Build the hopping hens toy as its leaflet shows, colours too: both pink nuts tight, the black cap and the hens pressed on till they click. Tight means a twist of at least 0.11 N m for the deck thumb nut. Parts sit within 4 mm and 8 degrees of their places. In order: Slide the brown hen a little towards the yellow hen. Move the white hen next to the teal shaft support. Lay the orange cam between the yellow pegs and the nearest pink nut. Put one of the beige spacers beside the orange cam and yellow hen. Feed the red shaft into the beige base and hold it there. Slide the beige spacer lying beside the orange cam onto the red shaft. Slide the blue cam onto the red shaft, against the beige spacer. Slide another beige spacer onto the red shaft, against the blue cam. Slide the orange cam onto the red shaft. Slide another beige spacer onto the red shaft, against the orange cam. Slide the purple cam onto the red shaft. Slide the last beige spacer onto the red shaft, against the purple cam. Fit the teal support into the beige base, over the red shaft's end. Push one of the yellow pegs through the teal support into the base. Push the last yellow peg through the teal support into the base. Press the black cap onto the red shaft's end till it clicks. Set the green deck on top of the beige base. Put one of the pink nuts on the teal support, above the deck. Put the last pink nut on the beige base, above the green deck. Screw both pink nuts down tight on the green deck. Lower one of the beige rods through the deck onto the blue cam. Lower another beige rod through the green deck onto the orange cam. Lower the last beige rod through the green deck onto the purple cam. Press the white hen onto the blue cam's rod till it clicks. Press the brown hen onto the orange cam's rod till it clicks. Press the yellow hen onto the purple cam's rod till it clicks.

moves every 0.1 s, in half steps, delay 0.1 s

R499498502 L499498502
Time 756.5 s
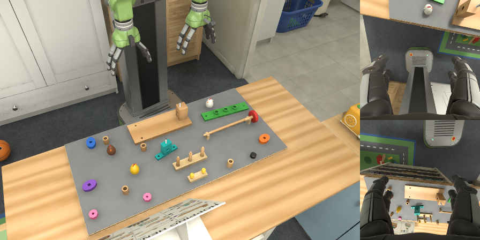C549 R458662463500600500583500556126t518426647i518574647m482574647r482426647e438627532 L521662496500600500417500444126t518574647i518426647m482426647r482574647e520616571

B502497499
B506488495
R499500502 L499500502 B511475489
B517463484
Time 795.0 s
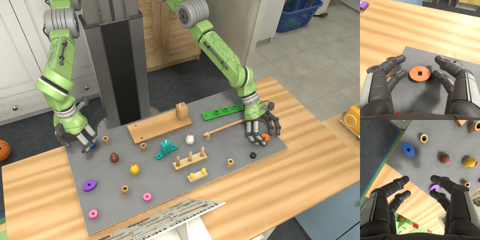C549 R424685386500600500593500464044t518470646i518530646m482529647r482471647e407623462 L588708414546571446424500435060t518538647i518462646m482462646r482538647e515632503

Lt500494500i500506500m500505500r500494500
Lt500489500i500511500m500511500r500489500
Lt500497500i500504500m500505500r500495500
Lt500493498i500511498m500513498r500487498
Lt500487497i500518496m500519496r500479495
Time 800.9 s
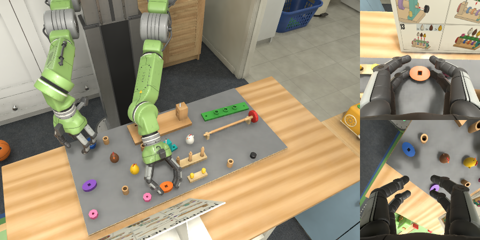C549 R424685386500600500593500463044t518470646i518530646m482529647r482471647e407623462 L495708361532570436410500456037t518527647i518474646m482471647r482529647e483629471

Lm500530489
Lt500503500i500497500m500527490r500474491
Lt500509500i500491500m500521492r500480493
Lt500511500i500489500m500517493r500484494
Lm500515493r500486494
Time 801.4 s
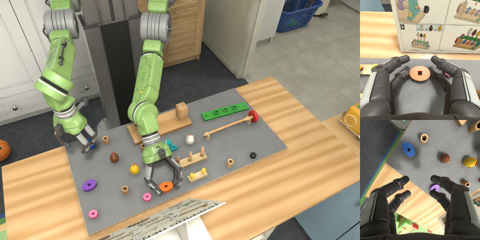C549 R424685386500600500593500464044t518470646i518530646m482529647r482471647e407623462 L495708361532570436410500456048t518532647i518469646m482471646r482529647e483629471

Lm500513495r500487495
Lm500512496r500488496
Lm500510497r500490497
Lm500508498r500491498
Lm500507499r500493499
Lm500505499r500494499
Lm500504500r500495500
Lm500502500r500497500
Lm500501500r500498500
Lm500500501r500499500
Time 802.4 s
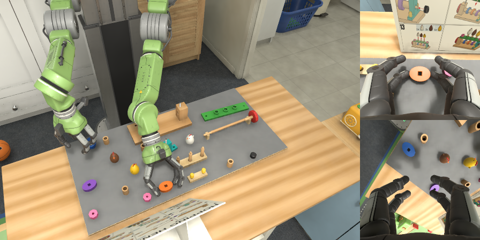C549 R424685386500600500593500464044t518470646i518530646m482529647r482471647e407623462 L495708361532570436410500456060t518538647i518462646m482470645r482531646e483629471

Lm500498501r500501501
Lm500497501r500502501
Lm500497501r500504501
Lm500495500r500505500
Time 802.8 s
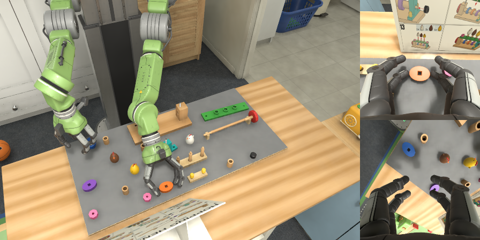C549 R424685386500600500593500464044t518470646i518530646m482529647r482471647e407623462 L495708361532570436410500456060t518538647i518462646m482467646r482532646e483629471

Lr500505500
Lm500496500
Lm500498500r500502500
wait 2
L501480503t500494500i500505500m500506500r500494500e502508510
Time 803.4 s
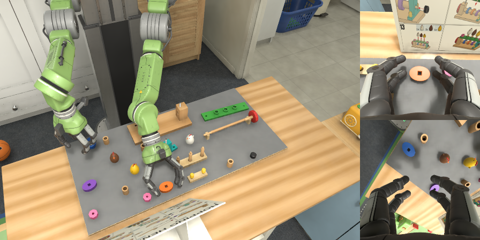C549 R424685386500600500593500464044t518470646i518530646m482529647r482471647e407623462 L495708361532570436410500456060t518538647i518462646m482462647r482537646e483629471

L503462504t500488500i500511500m500511500r500489500e503516521
L515442510502504501500t500488500i500512500m500512500r500488500e514516531
L534436516505510503500t500495499i500507499m500507499r500493499
R501498503 L564448529509520504500t500485495i500522493m500523493r500478493
